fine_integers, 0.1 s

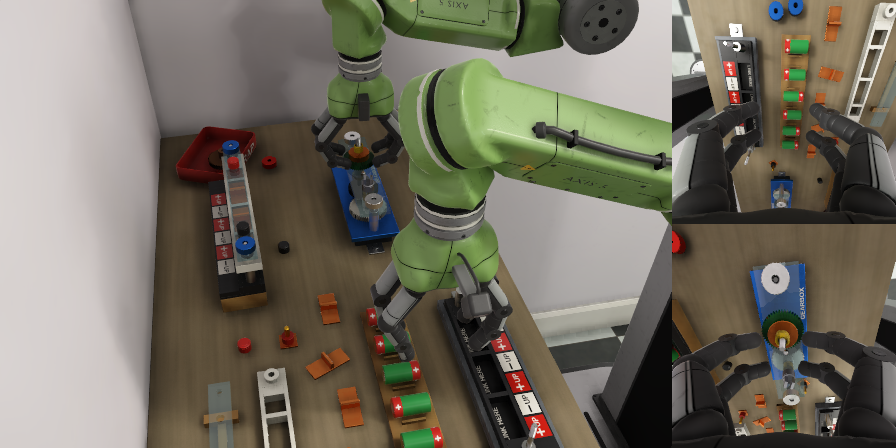R 426 -223 88, 0 0 -100, -100 9 0, 39, tips 18 -29 131, 18 26 130, -18 23 131, -18 -23 130. L 426 165 150, 0 0 -100, 100 0 0, 55, tips 18 36 146, 18 -36 146, -18 -36 147, -18 36 146. Base. Camera 587 585 683, -11 -74 -66, -98 17 -3
42638,-22298,8767,-21119,23212,11,3878,1848,-2892,13051,1842,2586,13033,-1842,2320,13051,-1843,-2310,13047,42634,16491,15033,-22212,-22177,6,5543,1844,3573,14630,1842,-3570,14647,-1842,-3563,14650,-1842,3574,14647,0,0,0

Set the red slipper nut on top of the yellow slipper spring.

42637,-22287,8805,-21117,23211,10,3299,1848,-2449,13040,1842,2393,13035,-1842,2356,13045,-1842,-2346,13041,42619,16488,15039,-22217,-22181,16,5593,1844,3540,14632,1842,-3574,14651,-1842,-3596,14654,-1842,3577,14651,1,-8,-2
